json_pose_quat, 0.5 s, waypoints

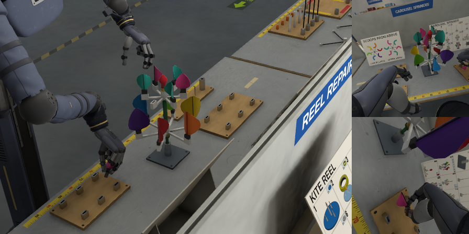R 312 -106 70, -17 -44 -88, 97 9 -23, 1, tips 15 36 123, 16 59 125, 7 45 63, -10 43 56, -22 42 51. L 263 288 239, -3 -42 -91, -100 9 0, 70, tips 15 -4 125, 23 -89 125, 6 -89 125, -10 -41 66, -22 -39 60. Base. Camera 983 -1290 1139, -29 78 -55, 95 31 -5
{"right": {"position": [0.312, -0.106, 0.070], "rotation": [0.081, 0.635, 0.734, -0.228], "gripper": 0.001, "thumb": [0.015, 0.036, 0.123], "index": [0.016, 0.059, 0.125], "middle": [0.007, 0.045, 0.063], "ring": [-0.010, 0.043, 0.056], "little": [-0.022, 0.042, 0.051]}, "left": {"position": [0.263, 0.288, 0.239], "rotation": [0.158, 0.658, -0.721, 0.147], "gripper": 0.070, "thumb": [0.015, -0.004, 0.125], "index": [0.023, -0.089, 0.125], "middle": [0.006, -0.089, 0.125], "ring": [-0.010, -0.041, 0.066], "little": [-0.022, -0.039, 0.060]}, "base": [0.000, 0.000, 0.000]}

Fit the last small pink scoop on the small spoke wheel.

{"right": {"position": [0.297, -0.121, 0.079], "rotation": [-0.040, 0.543, 0.822, -0.167], "gripper": 0.000, "thumb": [0.015, 0.039, 0.122], "index": [0.016, 0.055, 0.123], "middle": [0.007, 0.044, 0.065], "ring": [-0.010, 0.043, 0.057], "little": [-0.021, 0.041, 0.052]}, "left": {"index": [0.023, -0.088, 0.125], "middle": [0.006, -0.090, 0.125], "little": [-0.021, -0.039, 0.060]}}
